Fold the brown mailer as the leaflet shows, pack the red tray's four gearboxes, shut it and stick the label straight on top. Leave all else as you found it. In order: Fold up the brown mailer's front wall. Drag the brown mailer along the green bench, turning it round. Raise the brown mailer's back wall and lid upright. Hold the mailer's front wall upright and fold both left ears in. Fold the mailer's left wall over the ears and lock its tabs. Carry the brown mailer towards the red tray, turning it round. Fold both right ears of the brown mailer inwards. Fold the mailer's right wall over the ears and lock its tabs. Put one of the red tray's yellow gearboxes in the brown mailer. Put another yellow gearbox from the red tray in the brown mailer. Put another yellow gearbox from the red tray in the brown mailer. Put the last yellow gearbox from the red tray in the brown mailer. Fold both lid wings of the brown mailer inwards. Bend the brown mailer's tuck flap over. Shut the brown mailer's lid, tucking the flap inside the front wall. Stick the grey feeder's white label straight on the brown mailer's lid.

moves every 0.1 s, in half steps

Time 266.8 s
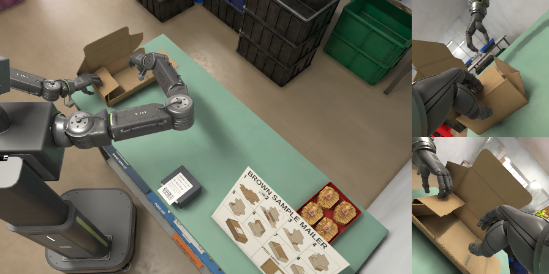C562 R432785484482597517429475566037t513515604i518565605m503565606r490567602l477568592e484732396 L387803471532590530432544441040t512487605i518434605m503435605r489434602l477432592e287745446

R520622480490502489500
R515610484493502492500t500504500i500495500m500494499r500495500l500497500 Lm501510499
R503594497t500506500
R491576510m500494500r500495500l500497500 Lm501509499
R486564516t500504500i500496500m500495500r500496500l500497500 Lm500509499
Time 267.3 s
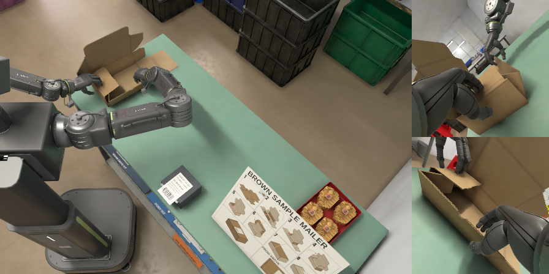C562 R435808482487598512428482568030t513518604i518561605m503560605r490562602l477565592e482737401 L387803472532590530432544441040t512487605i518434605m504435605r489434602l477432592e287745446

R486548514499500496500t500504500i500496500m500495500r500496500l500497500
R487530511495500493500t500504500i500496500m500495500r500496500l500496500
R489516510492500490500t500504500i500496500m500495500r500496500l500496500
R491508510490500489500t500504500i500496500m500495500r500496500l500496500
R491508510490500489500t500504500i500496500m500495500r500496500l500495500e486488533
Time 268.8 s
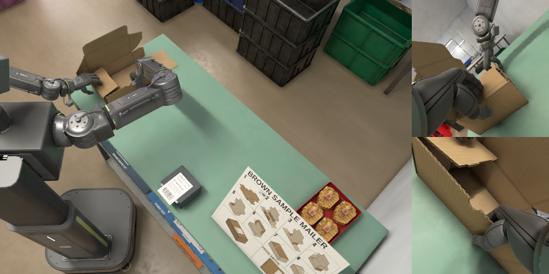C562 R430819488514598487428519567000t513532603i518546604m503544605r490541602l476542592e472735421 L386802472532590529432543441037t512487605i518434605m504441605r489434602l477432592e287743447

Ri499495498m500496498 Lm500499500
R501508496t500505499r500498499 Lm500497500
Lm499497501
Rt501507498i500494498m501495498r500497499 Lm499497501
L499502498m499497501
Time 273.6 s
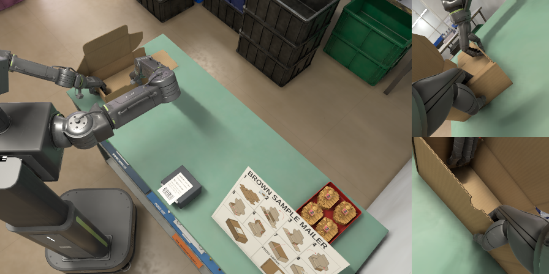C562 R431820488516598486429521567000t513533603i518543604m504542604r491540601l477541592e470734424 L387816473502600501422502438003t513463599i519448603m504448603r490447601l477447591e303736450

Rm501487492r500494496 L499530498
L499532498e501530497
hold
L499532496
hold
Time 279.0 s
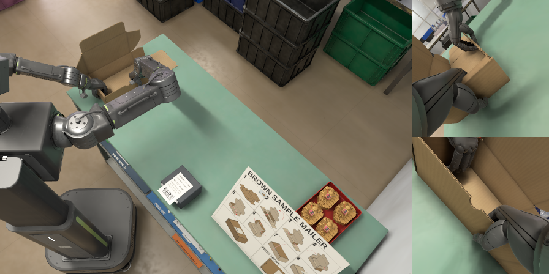C562 R430820488516598486429521567000t513533603i518544604m504543605r490540601l477541592e470734423 L387821473493600494422491438005t514468603i518451604m503450604r490450602l476448592e306741449

hold
hold
hold
Rt502532481m501485490 L492522496507500491500
L492514495518500479500
L491504493525500470500
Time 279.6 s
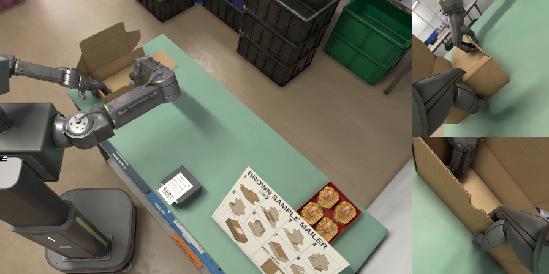C562 R430820488516598486429521567000t513533603i518544604m503542604r490540601l477541592e470734424 L388821473498600499422498438005t514469603i518452604m503451604r490451602l476448592e303743449

L491498493526498465500
L491502493520498472500t500489497r500501500
L492510495
L492524495
L492538495t501487496r500501500e489538487
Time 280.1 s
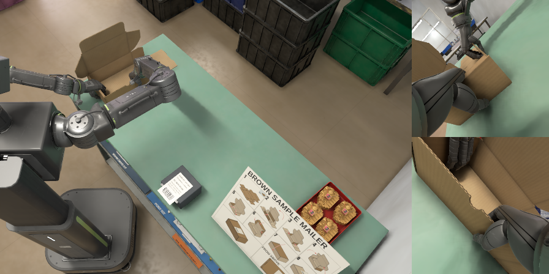C562 R430820488516598486429521567000t513533603i518544604m503542604r490540601l477541592e470734423 L388819473512599509422515439006t513471604i518452604m503451604r490451602l476448592e295751447

L490540495m500502500
L490540495r500502499
hold
R499500503500500500500 L499502503500500500500
Lr500501500
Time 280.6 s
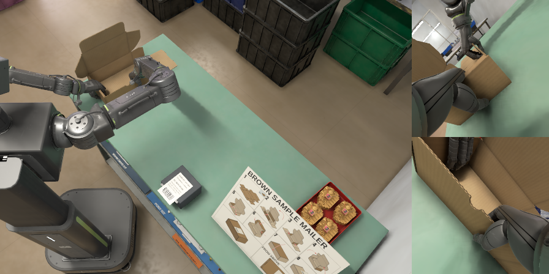C562 R430820488516598486428521567000t513533603i518543604m503542604r490540601l477541592e470734424 L387819473512599509422515439006t513470604i518451604m503451605r490451602l476447592e295749447

Lt501487496i500505499
hold
L497504499t500486495
Lt501483493i499506498m500503499r500502499
L499502496497496503500t503470484i499513494m500507497r500504499l500501500
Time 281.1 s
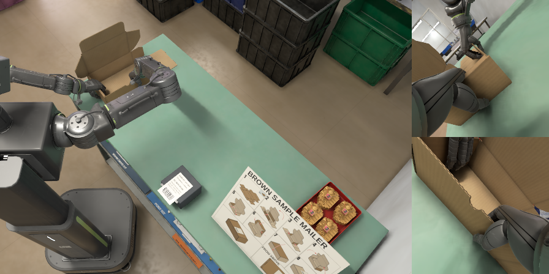C562 R430820488515598487428520567000t513533603i518543604m503542604r490540601l477541592e471734423 L388819473512599509422515439006t513470605i518452605m503452605r489452602l476448592e295749447

L501500496491494510500t506459472i498521489m501511495r501506498l500502500
L501500496491494510500t506459471m501511494
Rt501527486i498483490m502489493r501495497 Li498523488m501512494r501507497l501502500
Rt500511496i499493497m501496498r500498499 Ll501502500
Rt500499500i500501500m500501500r500501500
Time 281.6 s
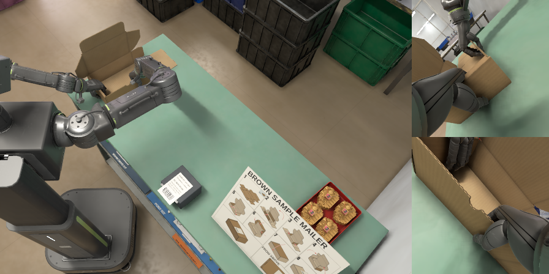C562 R430820488515598487428520567000t513533603i518543604m503542604r490540601l477541592e471734423 L388819473506600505423508436003t513468604i518452605m504452605r490452602l477450592e298747448

Ri500501500m500501500r500501500l500502500 Ll500502499
Rt500499500i500501500m500501500r500502500l500503500
Rt500498500i500502500m500502500r500502500l500503500
Rt500495500i500505500m500506500r500505500l500506500
Rt500488500i500513500m500512499r500516501l500517500
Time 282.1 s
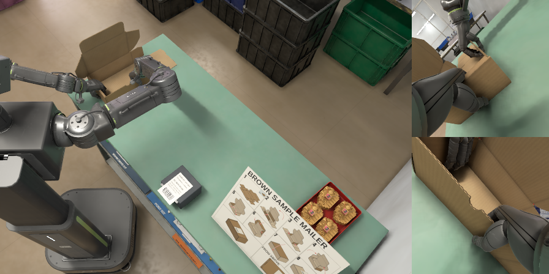C562 R430820488516598486428521567005t513529603i518547604m503546604r489544601l477545592e471734423 L388819473506600505423508437003t513468604i517453605m504452605r489452602l476451591e298747448

Rt500484500i500515500m500515500r500514501l500515500
Rt500492501i500510501m500511501l500509500
Ri500508501r500506500l500506499
Rm501502501
Ri500506501m501502501
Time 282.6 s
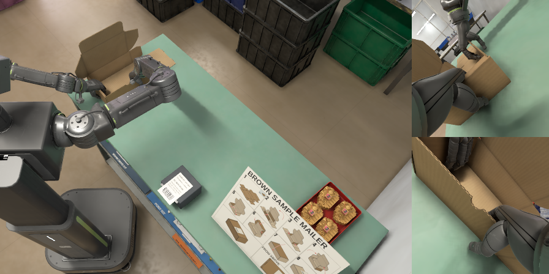C562 R430819488516598486429521567029t513517604i517559604m503560605r489560602l476562592e470734423 L388819473506600505423508436003t513468604i517452605m504452605r489452602l477451591e298747448

Ri500506502
R499500496i500506502
R501480496504500505500i500507502m500502501
R502456493508500510500
R504432492514500514500i501503500
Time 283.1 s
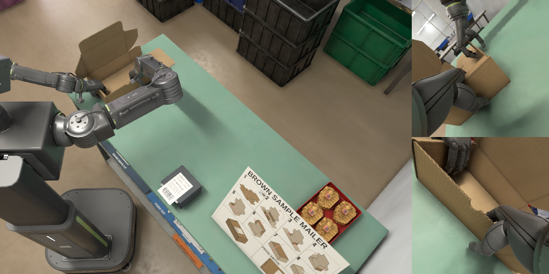C562 R430815488512599489428517567033t513517604i517565607m504562606r489561602l476563591e472733421 L388819473506600505423508436003t514468604i517452605m504452605r489453602l477451591e298747448

R505422490514500516500i500497499m500499499
R505420490514500516500i500496499
R501420491514500516500t499498500i500499499m500502499r500503500l500502500
R490410495514500516500t499492500i500506500m500508500r500509500l501506500e520482461
R473400497512500515500t500491500i500509500m500510500r500510500l501507501e513478470
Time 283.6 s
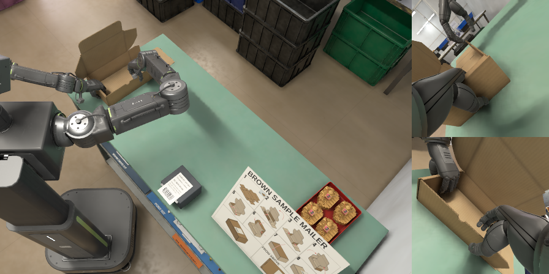C562 R431800487502600499427502568036t513515604i518564605m504564605r489564602l477566591e479731410 L388819473506600505423508436003t514468604i517452605m504453605r489453602l477452591e298747448

R461388499512498515500t500493500e508474480
R455386499511498513500m500503500l500503500 Lt506460472i499524487
R456384501511500513500l500502500
R456384501511500513500
R455386506512500515500
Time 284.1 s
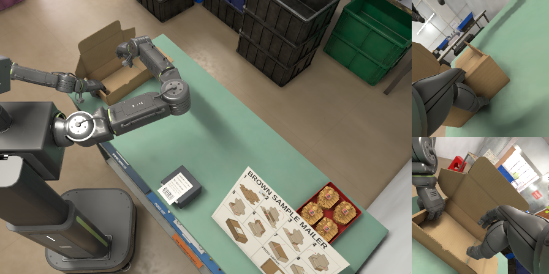C562 R422775488492599508427488567050t513508604i518571605m504571605r489571602l477573592e480726406 L388819473506600505423508436003t514468604i517452605m504453605r490454602l477452591e298747448

R454388513512500515500
R452392526514500514500
R450398539513500512500e481468535
R448404551513500512500
R446414558513500512500
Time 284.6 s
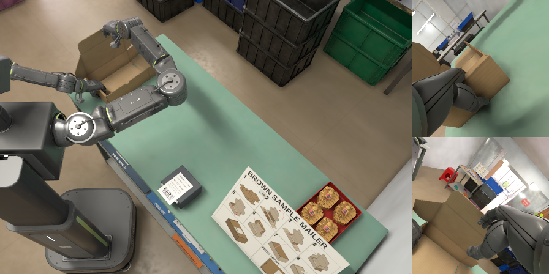C562 R410750496481597518429474565050t512508604i518571605m504570605r489571602l477573592e478720411 L388819473506600505423508436003t514468604i517452605m504453605r490454602l477452591e298747448

R445454560514500514500
R445504560514500514500
R456560550514500514500
R469590532513500512500
R496580499510500509500e509536495
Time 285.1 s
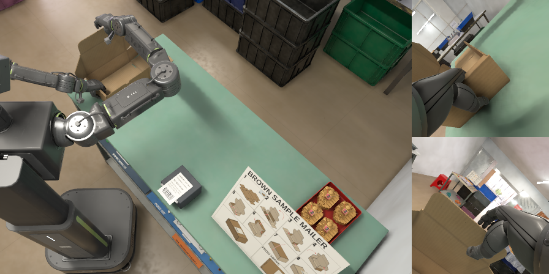C562 R401756507471592526432461562050t512508604i518571605m504570605r489571602l477573592e472722421 L388819473506600505423508436003t514468604i517452605m504453605r490454602l477452591e298747448

R521552469e521522471
R537524450
R541514443
R541512443
R542512445
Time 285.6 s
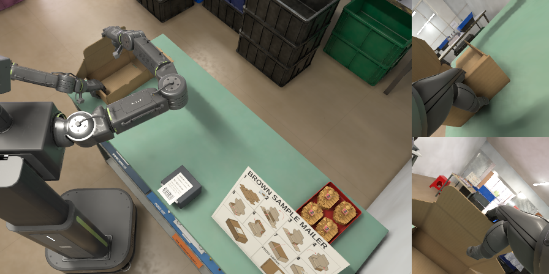C562 R409761497470591528433459562050t512508604i518571605m504570605r489571602l477573592e478726411 L388819473506600505423508436003t514468604i517452605m504453605r490453602l477452591e298747448

R542514445l500500499
R540512445
R528508460i500499500
R513504478 Lt505460472i499524486
Ri500498500l500500501
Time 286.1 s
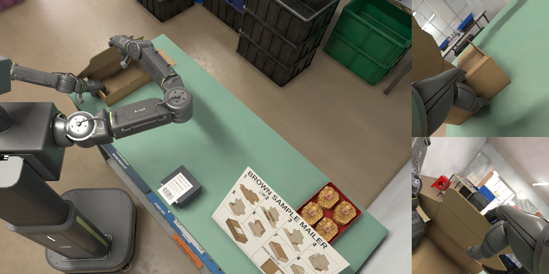C562 R416764489470591528433459562051t512508604i518572605m504571605r489571602l477573591e483729400 L388819473506600506423509437003t514468604i517453605m504453605r489453602l477451591e298747448

hold
Ri500497500
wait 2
L499504498498498501500
Ri500497500 L499510496498496501500
L499516496496494501500
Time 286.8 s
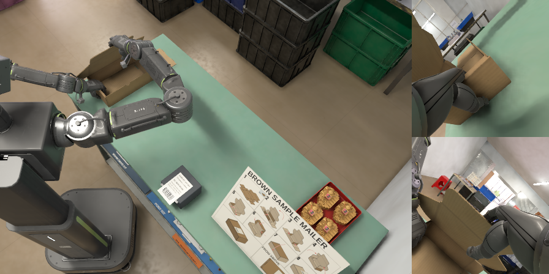C562 R415764489470591528433459562050t512508604i518571605m504571605r489571602l477573592e483729400 L388819473506600505424508436003t513468604i517453605m504453605r489453602l477451591e298747448

L499520496497494503500
hold
Lt507459471i499522488r501506498
L499518496
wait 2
Ri501497499 L499522496499498498500t505464478i499518491m500510495r500505498
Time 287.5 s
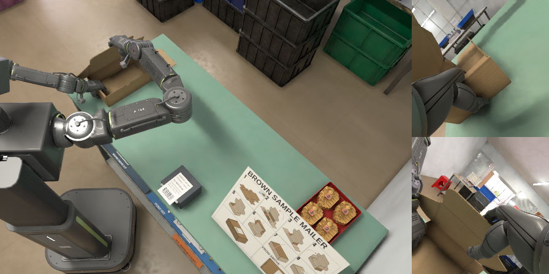C562 R415764489470591528433459562050t512508604i517571605m504571605r489571602l477573592e483729400 L388820473505600505425507434003t513468604i518453604m504453604r490452602l476451591e300747448

L497526497501498497500t504471485i499514494m500507497r500504499l501500501
Lt503475488i499512495m500506497r500503499
Ri500498500 L497526497499498498500t503478490i500510496m501505498
Lt502480492i500509497
Ri499498501 Lt502482493i500508497m500504499r501502499l500501500
Lt502483494i500507498
Lt502484494
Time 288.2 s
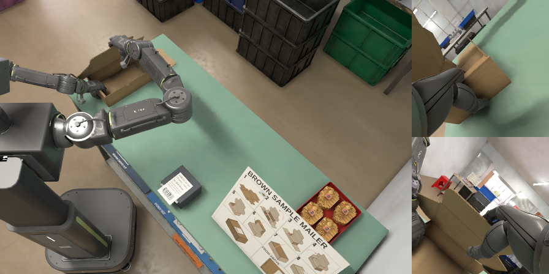C562 R415764489470591528433459562050t512508604i518570606m504571605r489571602l477573592e483729400 L388820473505600506425508434004t513469604i518453605m503452605r490452602l476451592e299748448

Li500506498m500503499r500501500l501501500
Lt501485495
hold
L496524495499500496500r500502499l501502499
L494522496505500492500
L494520494510500486500t502486495i500505498
Ri500499500 L494520494514500480500l501500500e467554480
L494518494515498477500e466556476
